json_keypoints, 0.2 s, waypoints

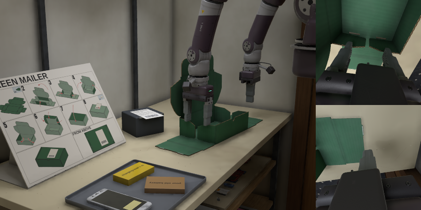R 474 -271 77, -1 1 -100, 13 -99 -1, 0. L 465 121 77, 0 0 -100, -100 0 0, 70. Base. Camera -277 1191 455, 63 -74 -24, -76 -65 0
{"right": {"points": [474.8, -272.0, 197.0, 472.3, -261.5, 77.0, 474.8, -281.3, 76.9]}, "left": {"points": [465.1, 120.7, 197.2, 420.6, 121.0, 77.1, 510.2, 121.1, 77.3]}, "base": [0.0, 0.0, 0.000]}

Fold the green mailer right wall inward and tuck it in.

{"right": {"points": [476.4, -275.1, 173.8, 475.6, -265.0, 53.8, 475.7, -285.0, 53.8]}, "left": {"points": [463.0, 121.3, 188.6, 417.8, 121.8, 68.7, 507.9, 121.8, 68.6]}, "base": [-0.1, 0.0, 0.000]}
